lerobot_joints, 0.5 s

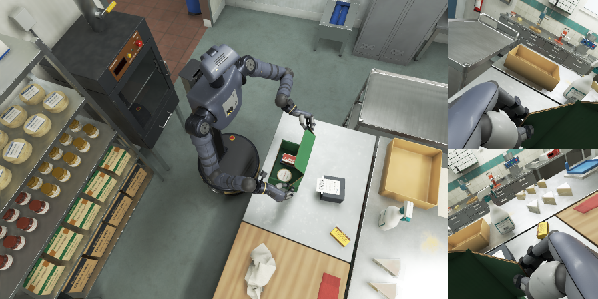R joints 22 19 7 113 45 -70 55, 604 -214 182, 36 81 -47, 91 -40 0, 0, tips 15 40 123, 20 53 125, 4 53 125, -12 53 121, -28 51 109. L joints 38 42 -49 134 2 -81 131, 542 113 183, 63 -62 -47, -71 -71 -1, 0, tips 16 -40 124, 22 -52 125, 5 -53 124, -12 -52 121, -28 -51 109. Torso joints 693. Base. Camera 677 -675 1483, -32 32 -89, 83 55 -11
{"right_j1.pos": 21.9, "right_j2.pos": 19.5, "right_j3.pos": 6.6, "right_j4.pos": 112.5, "right_j5.pos": 45.1, "right_j6.pos": -70.4, "right_j7.pos": 55.1, "right_grip.pos": 0, "right_thumb_x.pos": 14.7, "right_thumb_y.pos": 40.0, "right_thumb_z.pos": 123.4, "right_index_x.pos": 20.2, "right_index_y.pos": 52.7, "right_index_z.pos": 124.6, "right_middle_x.pos": 3.8, "right_middle_y.pos": 52.8, "right_middle_z.pos": 124.9, "right_ring_x.pos": -12.5, "right_ring_y.pos": 53.1, "right_ring_z.pos": 121.1, "right_little_x.pos": -27.5, "right_little_y.pos": 50.6, "right_little_z.pos": 109.3, "left_j1.pos": 38.4, "left_j2.pos": 41.7, "left_j3.pos": -49.4, "left_j4.pos": 134.1, "left_j5.pos": 1.8, "left_j6.pos": -80.8, "left_j7.pos": 131.2, "left_grip.pos": 0, "left_thumb_x.pos": 15.5, "left_thumb_y.pos": -39.7, "left_thumb_z.pos": 123.8, "left_index_x.pos": 22.0, "left_index_y.pos": -52.2, "left_index_z.pos": 125.0, "left_middle_x.pos": 4.6, "left_middle_y.pos": -52.9, "left_middle_z.pos": 124.0, "left_ring_x.pos": -12.4, "left_ring_y.pos": -52.0, "left_ring_z.pos": 121.2, "left_little_x.pos": -27.6, "left_little_y.pos": -51.5, "left_little_z.pos": 109.3, "t1.pos": 693.1, "forward.pos": 0.0, "left.pos": 0.0, "turn_left.pos": 0.0}

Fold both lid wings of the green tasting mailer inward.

{"right_j1.pos": 14.1, "right_j2.pos": 11.8, "right_j3.pos": -3.4, "right_j4.pos": 128.3, "right_j5.pos": 9.0, "right_j6.pos": -71.0, "right_j7.pos": 80.9, "right_grip.pos": 0, "right_thumb_x.pos": 17.0, "right_thumb_y.pos": 58.6, "right_thumb_z.pos": 115.4, "right_index_x.pos": 19.9, "right_index_y.pos": 43.5, "right_index_z.pos": 120.8, "right_middle_x.pos": 4.4, "right_middle_y.pos": 46.3, "right_middle_z.pos": 121.9, "right_ring_x.pos": -12.2, "right_ring_y.pos": 51.2, "right_ring_z.pos": 120.4, "right_little_x.pos": -27.4, "right_little_y.pos": 50.6, "right_little_z.pos": 109.3, "left_j1.pos": 39.8, "left_j2.pos": 19.1, "left_j3.pos": -59.4, "left_j4.pos": 128.5, "left_j5.pos": -25.2, "left_j6.pos": -110.3, "left_j7.pos": 135.6, "left_grip.pos": 0, "left_thumb_x.pos": 17.3, "left_thumb_y.pos": -59.0, "left_thumb_z.pos": 115.0, "left_index_x.pos": 20.0, "left_index_y.pos": -39.6, "left_index_z.pos": 119.1, "left_middle_x.pos": 4.6, "left_middle_y.pos": -49.5, "left_middle_z.pos": 122.8, "left_ring_x.pos": -11.9, "left_ring_y.pos": -48.9, "left_ring_z.pos": 120.0, "left_little_x.pos": -27.7, "left_little_y.pos": -51.4, "left_little_z.pos": 109.3, "t1.pos": 693.3, "forward.pos": 0.0, "left.pos": 0.0, "turn_left.pos": 0.0}
